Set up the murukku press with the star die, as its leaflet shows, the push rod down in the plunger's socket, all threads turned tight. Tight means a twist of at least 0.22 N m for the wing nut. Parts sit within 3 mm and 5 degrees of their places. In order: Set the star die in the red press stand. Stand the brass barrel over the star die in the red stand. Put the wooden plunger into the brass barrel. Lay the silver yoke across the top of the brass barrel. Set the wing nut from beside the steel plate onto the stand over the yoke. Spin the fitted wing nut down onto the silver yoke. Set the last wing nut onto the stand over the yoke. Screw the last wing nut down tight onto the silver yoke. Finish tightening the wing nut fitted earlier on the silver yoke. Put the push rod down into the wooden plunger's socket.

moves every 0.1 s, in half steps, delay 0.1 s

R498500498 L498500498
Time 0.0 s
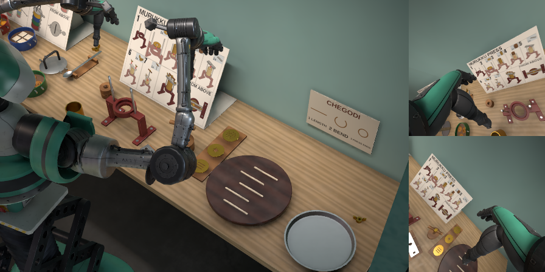C548 R484752550501600500539499592096t515488623i521606624m504606625r487607622l472604602e469764467 L411765604500600500460500408096t515512623i521394624m504394625r487393622l472396602e320742596

Rm500498500
Ri498500500m500481499r500489501l500498501
Ri496500500m500456485r500458494l502476507
Ri495500500m502445462r502437467l506446496
Rm502459456r503450448l507439468
Ri498500500m502483469r502477457l505462455
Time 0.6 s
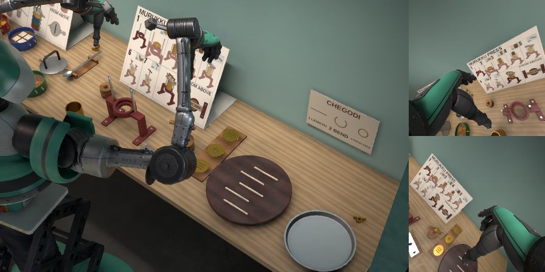C548 R484752550500600500539500592076t515488623i517605624m505552599r488550602l476562605e469764467 L411765605500600500460500408096t515512623i521394624m504394625r487393622l472396602e320742596

Rl501489465
Rm500499494l500500486
Ri500499500m500500496r500501495l500501494
R500518498500498498500t500506501i500494501
R504544501498496498500t500511501i500489501
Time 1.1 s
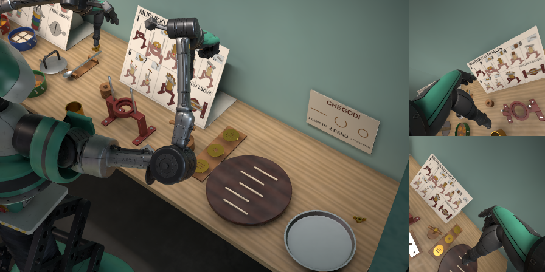C548 R484753550501600500539499592071t515488623i516604624m506544575r490540568l478539561e469764467 L411765605500600500460500408096t515512623i521394624m504394625r487393622l472396602e320742596

R508572503499494496500t500512501i500486498
R511592508499492494500t500511499i500488494
R513606508497492493500t500507498i499493495
R513608506497490493500t500505496
R511608506499490494500t500504499i500498501l501500499
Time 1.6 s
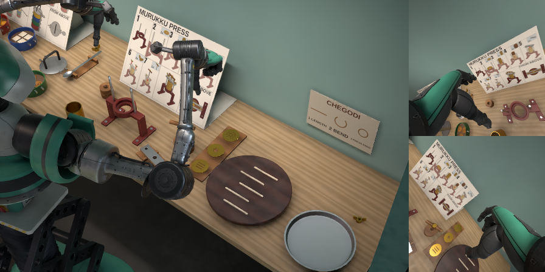C548 R488777553506600498532500595044t515505622i515586620m506544575r490540566l478539560e467776459 L411765605500600500460500408096t515512623i521394624m504394625r487393622l472396602e320742596

R511608508499490494500t500507502i501493500m500500498r500500498l501500498
R513608508499492494500t500501498i500500499m500500499r500500499l501500500
R513608508499490494500t500503498i500499500
R513608508499490494500t500507497i500496500m500500498r500500498l500501498
R511608506497490493500t500498498i500503500m500500501r500500501l500500501e496510497
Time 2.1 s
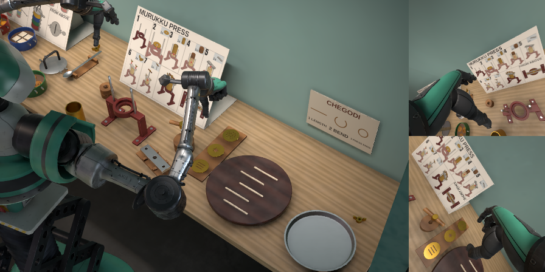C548 R491802555511599497525500597038t515510621i515583620m506544574r490540565l479539559e464781454 L411765605500600500460500408096t515512623i521394624m504394625r487393622l472396602e320742596

R511606506499492494500t499496498i500504499l500500501
R511606506499492494500
R508608503499494494500t500498499
R504606503501496496500t500499500
R502592500t499499500
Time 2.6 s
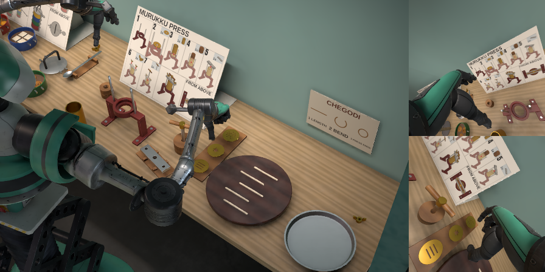C548 R495832558516599497518501598042t515508619i515586619m506544574r490540566l479539560e463782452 L411765604500600500460500408096t515512623i521394624m504394625r487393622l472396602e320742596

R500572498500498498500t500499500
R500544498
R499518496t501500500
R498502498
hold
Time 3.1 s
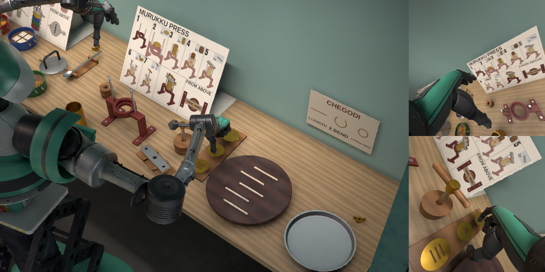C548 R495843558517599497517500599043t515507619i515586619m506544574r490540566l479539560e463781453 L411765605500600500460500408096t515512623i521394624m504394625r487393622l472396602e320742596

hold
hold
hold
R499498496
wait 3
R495520507
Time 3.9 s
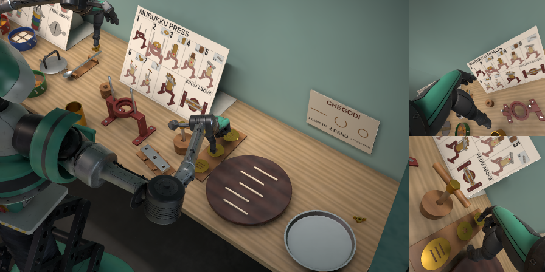C548 R495843557517599497517500599042t515507619i515586619m506544574r490540566l479539560e463781452 L411765604500600500460500408096t515512623i521394624m504394625r487393622l472396602e320742596

R494540513
R494552509
R497550504e519480530
R498542498
R498530498
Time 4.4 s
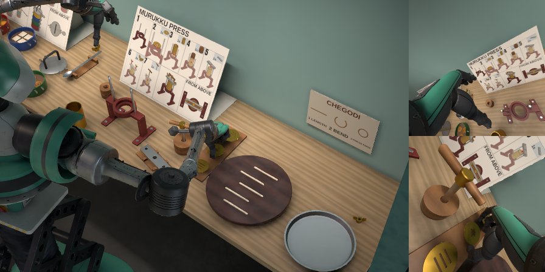C548 R494854560516599497517501599042t515507619i515586619m506544574r490540566l479539560e466778458 L411765605500600500460500408096t515512623i521394624m504394625r487393622l472396602e320742596

R498514498
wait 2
Ri500501501
R499504496t500502497i500498496
R501508496t500505493i500496493
R500508498t500505492i500495492
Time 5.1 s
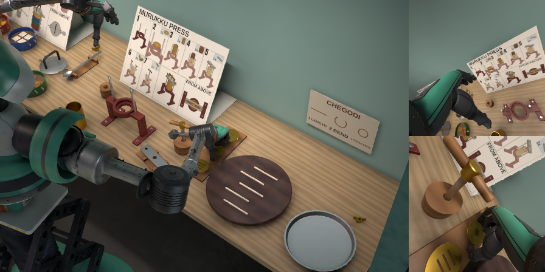C548 R494856560517599497517500598041t515508618i515585618m506544574r490540566l479539560e466778458 L411765604500600500460500408096t515512623i521394624m504394625r487393622l472396602e320742596

R500506498t500504495i500498498
R500506498t500507502i501492501m500500498r500500498l500500498
Rt501512502i502487500m500500497r500500497
Rm500500497r500500497l501500497
Rt501512500i502487498m500500497r500500497
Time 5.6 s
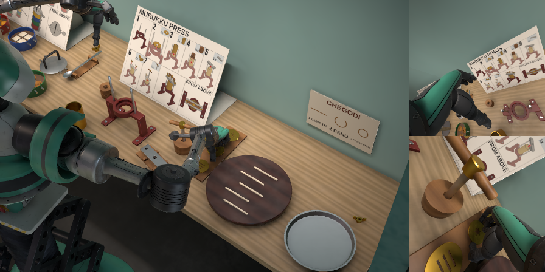C548 R494857560517599497517500599034t515513613i515580613m506544573r490540565l478539558e467778459 L411765604500600500460500408096t515512623i521394624m504394625r487393622l472396602e320742596

Rt502512499m500500497r500500497l501501497
R501500496t502513497i502486496m500500497r500500497
R501494496t502514497m500500497r500500497l500500498
R501486496t501514497m500500497r500501497l500500498
R498480498
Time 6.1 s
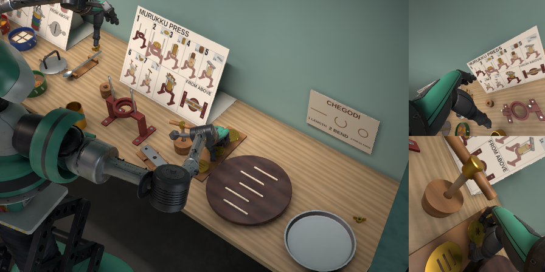C548 R495857560517599497517501598033t516513613i515580613m506544568r490540560l479540555e467778458 L411765605500600500460500408096t515512623i521394624m504394625r487393622l472396602e320742596

R496476497t500513497i501487496m500500497r500501498l500501498
R498472500
R500468500
R500468498t501513498i502488497m500501498r500501499l500501499
R498472498
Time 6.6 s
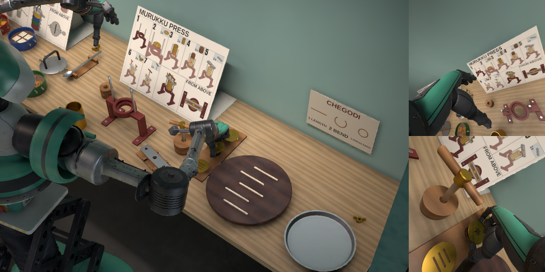C548 R495850560517599497517500599034t515513613i515579612m506544564r490541558l478541552e466778456 L411765604500600500460500408096t515512623i521394624m504394625r487393622l472396602e320742596

R498478498
R498486498t500512499i501489498r499501499
hold
R498500498i501490498
Rt501512498
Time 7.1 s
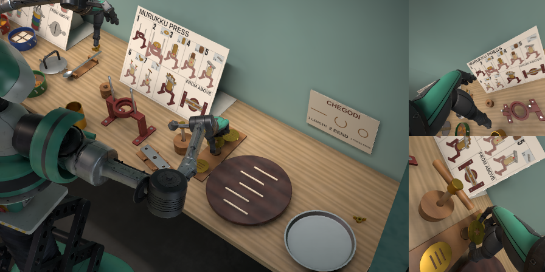C548 R494846559517599497517500599034t515513613i515579613m506545563r490542556l478542551e465778455 L411765604500600500460500408096t515512623i521394624m504394625r487393622l472396602e320742596

R498496498i502489497 L494502499
R498470500 L478518510497508493500
R494438501 L459534527494514489500
R480410509500502500500 L436552542491522484500
R463398514500504500500 L424562550489526480500
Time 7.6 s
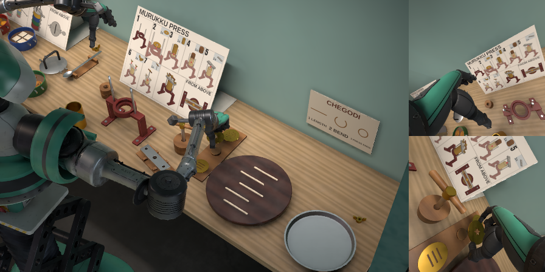C548 R494838560517599497517500598034t515513613i515579612m506545563r490542556l478542551e464778454 L406770608505600497454500411096t515512623i521394624m504394625r487393622l472396602e313746600

R445404523500506500500 L420568555487528480500
R428416528500508500500 L422568556485528481500e381576506
R415432536500510500500 L424566554483528481500
R406446539500510500500 L424568554483526481500
R400456542500510500500 L426574552485524483500
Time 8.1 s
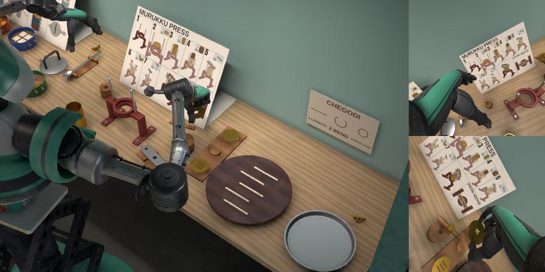C548 R477816567517599496524500597034t515513613i516579612m506545563r490542556l478542551e466775457 L387787622520596482433500426096t515512623i521394624m504394625r487393622l472396602e282765604

R398458541500512500500 L435576546486522485500
R400458542500512500500 L458568529491516492500
R400458542500510500500 L480558513494508497500
R400458542500510500500e512448608 L496534501e500514500
R400458542500510502500e503440614 Le504504503
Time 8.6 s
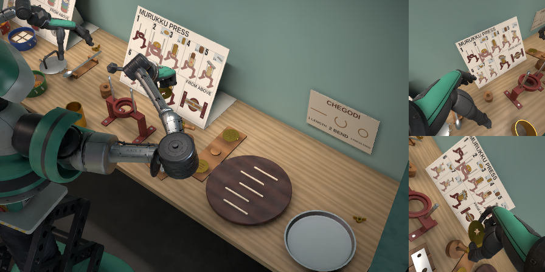C548 R448804579516598494534500594034t515513613i516579612m506545563r490542556l478542551e473765482 L376804630525592470424500436096t515512623i521394624m504394625r487393622l472396602e266778599

R400456542500512502500e490438618
R398460541500512500500e482442617
R398476541500510500500e470450619
R402498540502510500500e463460611
R426546528e471490586
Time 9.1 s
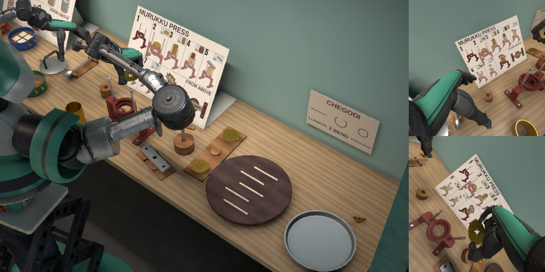C548 R423797589516598492543500590034t515513613i516579612m506545563r490542556l478542551e467751510 L376804630525592470424500435096t515512623i521394624m504394625r487393622l472396602e267778599

R457586515500504500500e484518560
R483610503e495540540
R496612497e502542527
R499592496
R499570496
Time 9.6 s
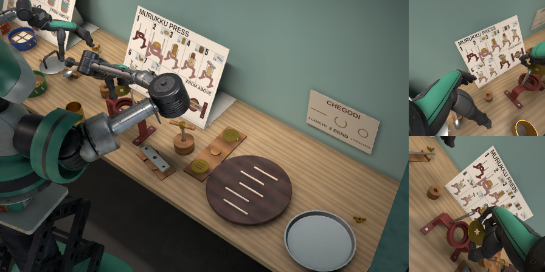C548 R417820592516598492545500589034t515513613i516579612m506545563r490542556l478542551e465756519 L376804630525592470424499435096t515512623i521394624m504394625r487393622l472396602e267778599

R498534498502500500500
hold
R498500498t501511498i501490498
hold
hold
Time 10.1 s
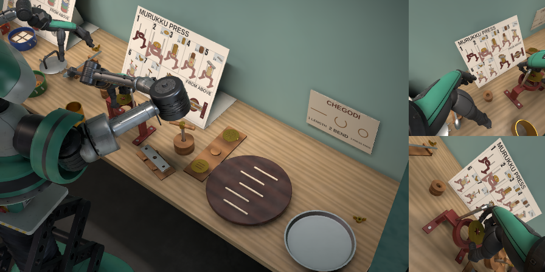C548 R417826592515599492545500589034t515513613i515580612m506545563r490542556l478542551e465760521 L376804630525592470424500435096t515512623i521394624m504394625r487393622l472396602e267779599

hold
L499500496
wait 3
R500512500
R500524502
R500530502 L498500498
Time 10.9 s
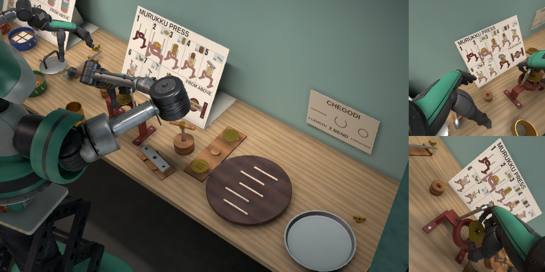C548 R417827592515599493545500589034t516513613i515580613m506545563r490542556l478542551e465760521 L376804630525592470424500435096t515512623i521394624m504394625r487393622l472396602e267779599

R500526500
R500516498
hold
hold
R498500498
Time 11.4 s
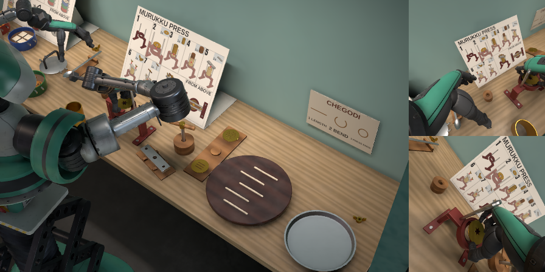C548 R417832592515599492545500589034t516513613i515580613m506545563r490542556l478542551e465763522 L376804630525592470424500435096t515512623i521394624m504394625r487393622l472396602e266779599

hold
Lr500502500
Li501500500m501500500r500520501l501508504
Li502500500r501552487l503537506
Li502500500m502500500r502562457l507561486
Lr502541447l506553460
Ll505526456
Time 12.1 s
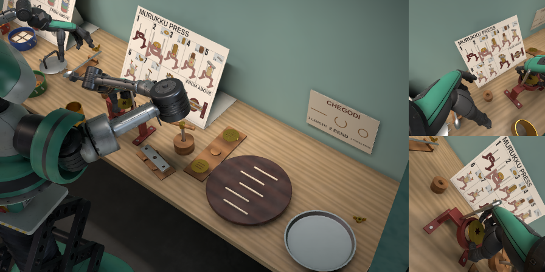C548 R417832592515599492545500589034t516513613i515580613m506545563r490542556l478542551e465763522 L376804630525592470424500435096t515512623i523395624m505394625r488447606l474436607e266779599

Lr501501488l501504474
Lr500500498
Rt500508499i501492498 L499500496t500498501i501506501m500503500r500500497l500499495
R498496498t500503500i500497500 L498506487504508501500t500492501i501511501m500508500
R498494498t500500501i500500501 L496514477506518503500t500489501i500507501m500512500l500500497
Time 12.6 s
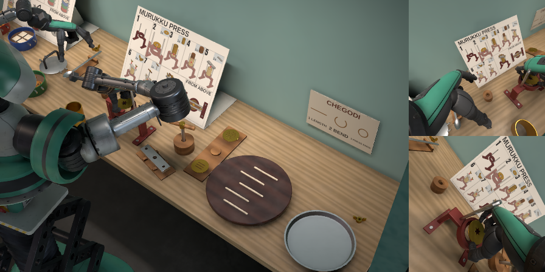C548 R417832592515599492545500589034t516513613i515580612m506545563r490542556l478542551e465763522 L376804630525592470424500435096t515512623i523396625m506394625r490460569l479461563e266779599

R498492498t500499502i500501502 L494520464509526506500t500493501i500505500m500510500
R498490498t500499504i500501504 L493524458511532508500t500495500i500504500m500505500
R498490500t500498505i500502505 L494524454511534506500t500496501i500502500m500501500r500500499e506502501
R498492500t500498504i500503505m500499502r500499501l500499501 L494524454511534506500t500486501i500505501m500505500r500500497l500500498
R498494498t500498502i500503503m500499506r500499504l500500503 L493524456513534504500t500499500i500501500m500501500r500500499l501500500
